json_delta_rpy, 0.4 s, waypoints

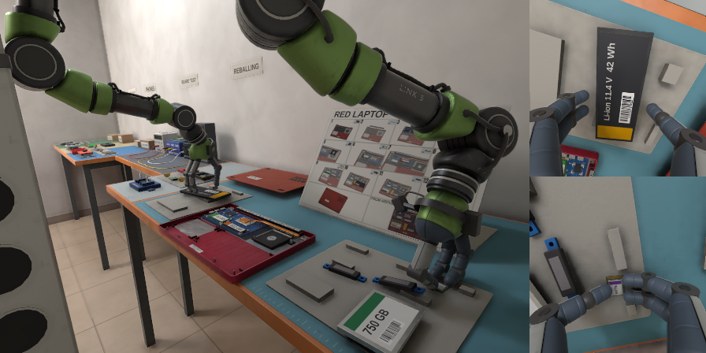R 383 -460 804, 3 0 -100, 99 -15 3, 12, tips 0 -16 129, 12 14 131, -12 14 131. L 372 239 843, -2 -1 -100, 98 19 -2, 79, tips 0 49 146, 12 -47 147, -12 -48 147. Base. Camera -71 -600 1089, 62 75 -24, 76 -65 -5

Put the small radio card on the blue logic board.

{"right": {"position": {"x": -1.0, "y": 0.5, "z": 7.7}, "rotation": {"roll": 0.1, "pitch": -0.1, "yaw": 0.0}, "grip": 0.00, "thumb": {"thumb_x": 0.0, "thumb_y": 4.1, "thumb_z": -2.2}, "index": {"index_x": 0.0, "index_y": -3.0, "index_z": -2.2}, "middle": {"middle_x": 0.0, "middle_y": -3.0, "middle_z": -1.8}}, "left": {"position": {"x": 0.2, "y": -0.3, "z": 0.0}, "thumb": {"thumb_x": 0.0, "thumb_y": -0.2, "thumb_z": 0.3}, "index": {"index_x": 0.0, "index_y": -0.4, "index_z": 0.0}, "middle": {"middle_x": 0.0, "middle_y": -0.4, "middle_z": 0.0}}}
